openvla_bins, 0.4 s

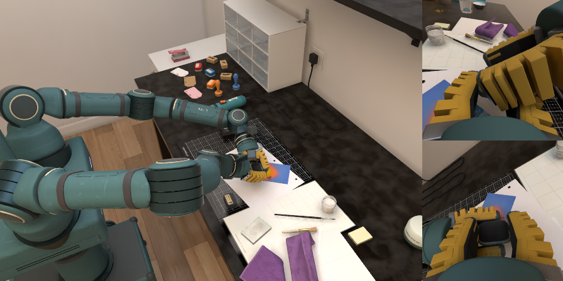R 144 83 1074, 79 9 61, 27 83 -48, 39. L 144 96 1098, 27 83 -48, -96 24 -13, 32. Camera 1631, -9 -75 -66

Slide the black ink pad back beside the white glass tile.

128 128 128 128 128 128 99 128 128 128 128 128 128 163
